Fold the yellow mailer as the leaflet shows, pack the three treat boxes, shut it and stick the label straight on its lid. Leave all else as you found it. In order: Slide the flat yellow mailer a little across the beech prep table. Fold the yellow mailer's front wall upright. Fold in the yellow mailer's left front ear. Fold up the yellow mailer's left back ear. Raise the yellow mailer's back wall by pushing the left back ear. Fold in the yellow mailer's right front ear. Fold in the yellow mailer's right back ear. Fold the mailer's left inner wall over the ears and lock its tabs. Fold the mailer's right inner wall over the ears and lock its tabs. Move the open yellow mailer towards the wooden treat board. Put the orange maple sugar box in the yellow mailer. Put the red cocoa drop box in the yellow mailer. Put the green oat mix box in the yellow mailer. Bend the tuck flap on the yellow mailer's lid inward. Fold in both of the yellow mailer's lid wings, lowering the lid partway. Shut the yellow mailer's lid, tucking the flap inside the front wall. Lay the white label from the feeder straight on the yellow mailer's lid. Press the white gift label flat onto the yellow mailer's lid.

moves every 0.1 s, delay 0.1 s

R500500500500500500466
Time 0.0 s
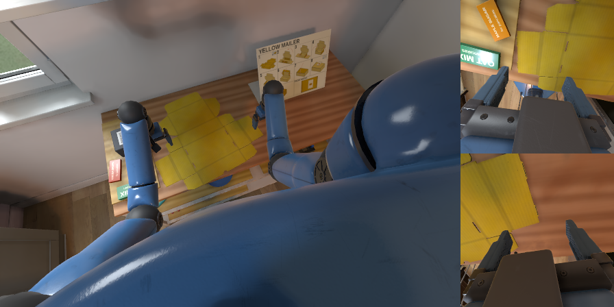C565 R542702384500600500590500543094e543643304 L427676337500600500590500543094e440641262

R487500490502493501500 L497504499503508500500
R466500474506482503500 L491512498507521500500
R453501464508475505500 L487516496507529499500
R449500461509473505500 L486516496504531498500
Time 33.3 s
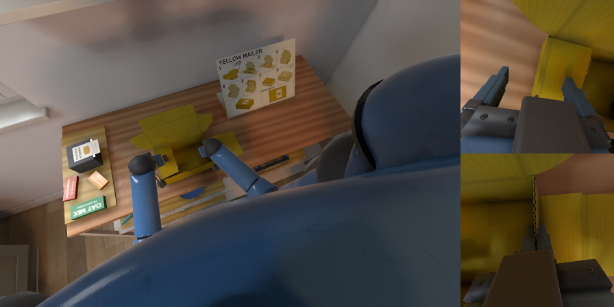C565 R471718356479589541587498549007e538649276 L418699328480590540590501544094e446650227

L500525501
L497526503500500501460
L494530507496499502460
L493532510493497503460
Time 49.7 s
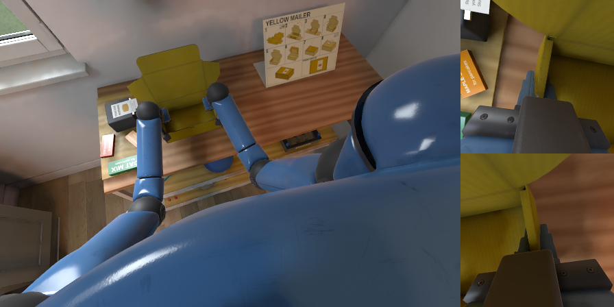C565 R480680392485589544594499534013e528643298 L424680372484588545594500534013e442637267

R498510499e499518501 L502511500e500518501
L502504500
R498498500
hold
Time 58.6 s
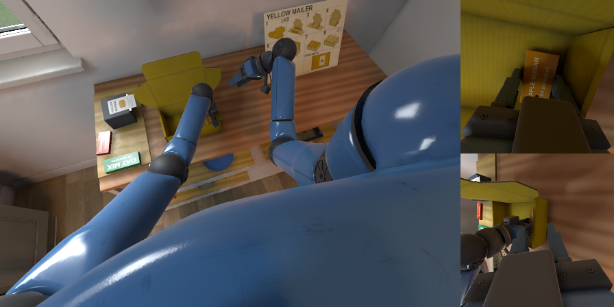C565 R504646395434574514569553550034e544638314 L472689382494597522594498535055e460618291

L500490499
L500477500
L500460500
L498446499
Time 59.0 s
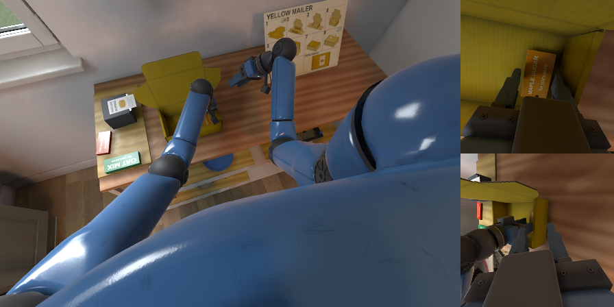C565 R504646395434574514569553550034e544638314 L472682382494597522594498535055e460619290

L491442496
L481448493500500500519
L464468486
L449488480499501500500
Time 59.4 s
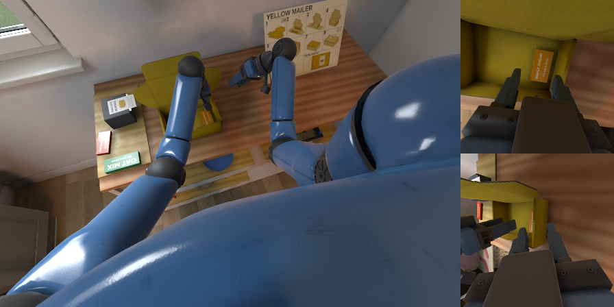C565 R503646395434574514569553550034e543638315 L466658379494597524594497535055e458620290

L442499478499502500500
L441501477499503500500
L441501477499503501500
L442501477499503501500
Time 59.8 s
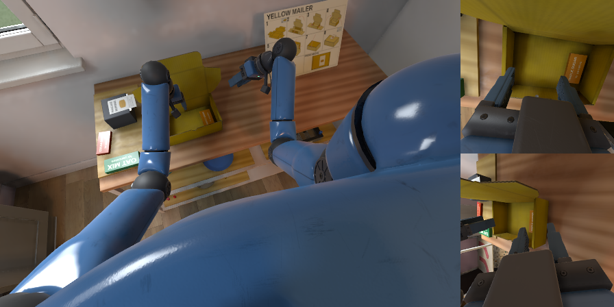C565 R504646395434574514569553550034e544638315 L441657369495597523595498531074e447628282

L443502477499503501500
L443502478499503500500
L442504480499503500500
L441508482499503501500
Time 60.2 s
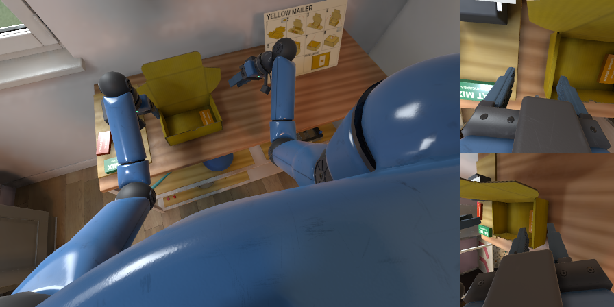C565 R504646395434574514569553550034e543638315 L415658359496598522596498527074e436632276

L442512485499503501500
L442515487499503501500
L442516488500503501500
L442516488500502500500
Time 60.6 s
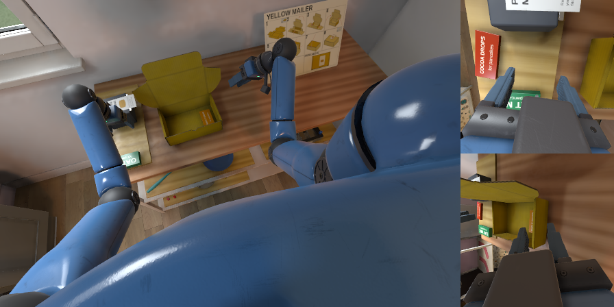C565 R504646395434574514569553550034e544638315 L389664353496598521598499522074e425632272

L442516488499502500500
L446514488
L467508492
L490502498
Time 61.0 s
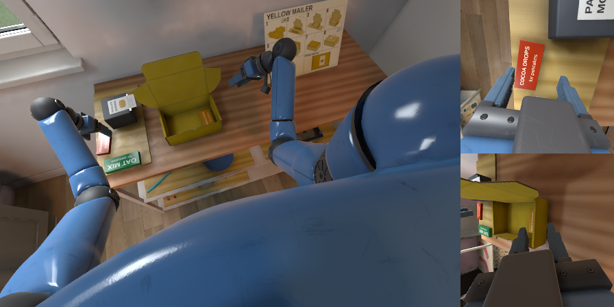C565 R504646395434574514569553550034e544638314 L365671347497598520598499519074e413628272

hold
L502499500500500501500
L500503500
L497520501500501500500
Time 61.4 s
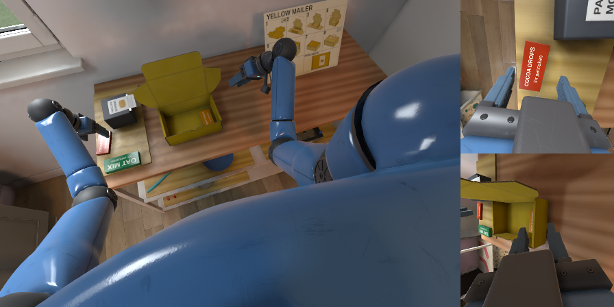C565 R503646395434574514569553550034e543638314 L364672347496598520598500519074e412628272

L495535502500502500500
L496534501
L499524500501500500475
L501512500
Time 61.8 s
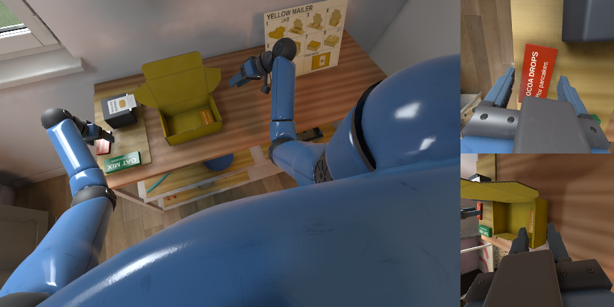C565 R504646394434574514569553550034e544638314 L363685348497598520598499517074e412628271

L501504500
hold
hold
L500500500
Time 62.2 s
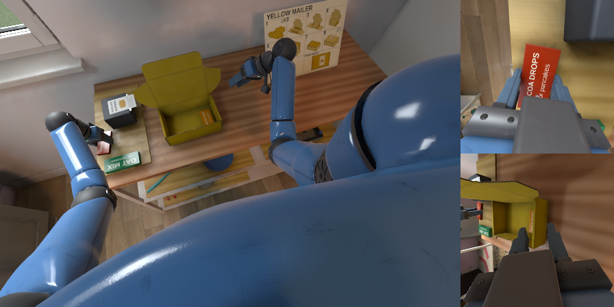C565 R504646395434574514569553550034e543638315 L362686348497598521598499517052e412628271

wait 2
L505475500
L513452502
L531454504500499500500
L549468506499497500500
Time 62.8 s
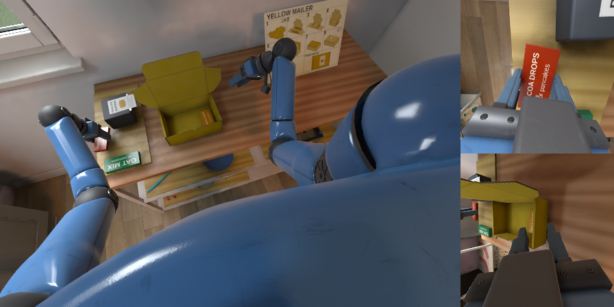C565 R504646395434574514569553550034e544638314 L367673348497598521598500518051e415629271

L557477507499496500500
L559481508500496500500
L560482508500496500500
L559483508500496500500
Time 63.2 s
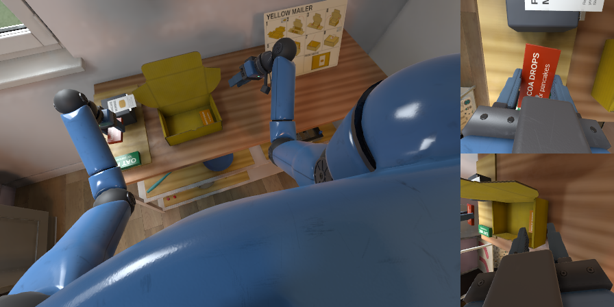C565 R503646395434574514569553550034e543638314 L388665351495598520597500523051e424633271

L559486511500496499500
L559489515500496499500
L558493520500497500500
L557497524500497500500
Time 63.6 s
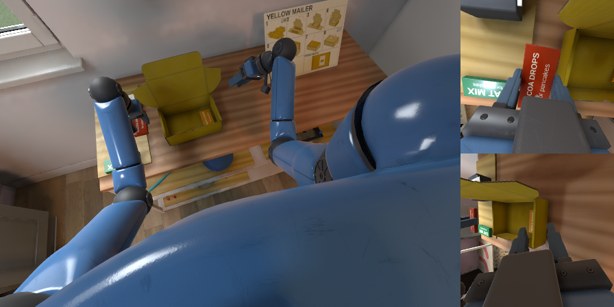C565 R504646395434574514569553550034e544638315 L415658357494598520596500529051e435634274

L556499525500496499500
L556499525500496499500
L555502524
L552508523500499500500
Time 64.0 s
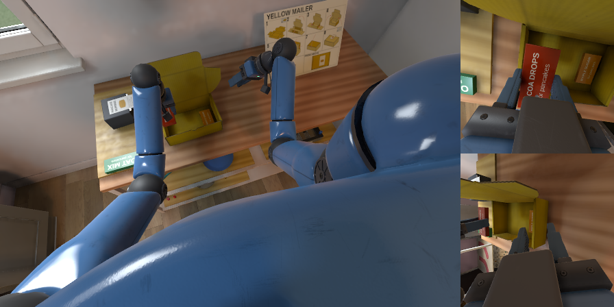C565 R504646394434574514569553550034e544638314 L440658368493598519594500534051e446629282

L537527517
L521546510
L508555504
L500552501
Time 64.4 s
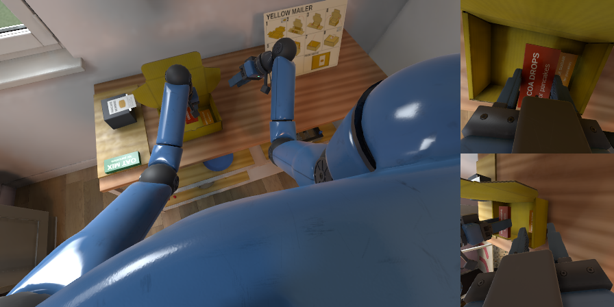C565 R503647394434574514569553550034e543638314 L457670376492598518593500535051e453624286

L498540500
L498526499501500500506
L499513499
hold
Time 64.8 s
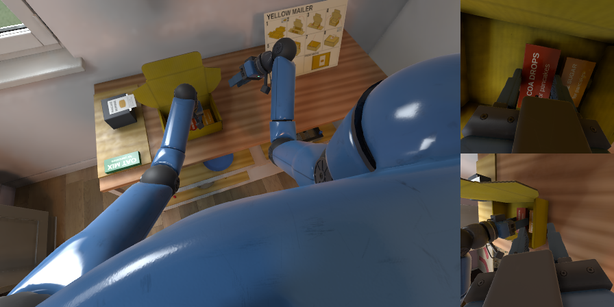C565 R504646394434574514569553550034e544638314 L457688376493598519594500535053e453625285

hold
hold
hold
hold
L500490500
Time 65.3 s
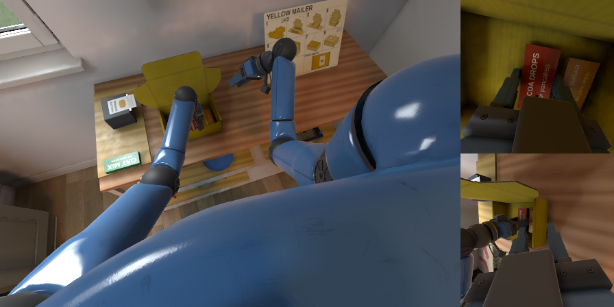C565 R504646395434574514569553550034e544638314 L457689376493598519594500535057e453625285

L500477500
L500460500
L499446499
L494442494
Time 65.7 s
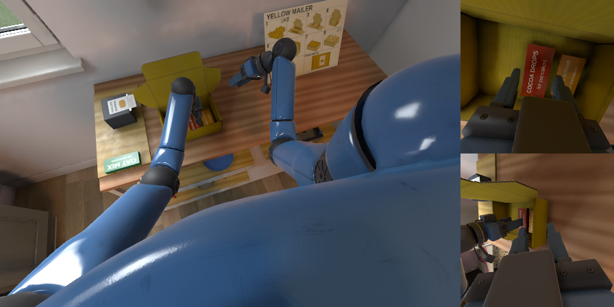C565 R504646395434574514569553550034e544638314 L457675376493598520594500535057e453625285

L486448485500498500523
L472468471501486499500
L461488460504473499500
L456499454508467499500
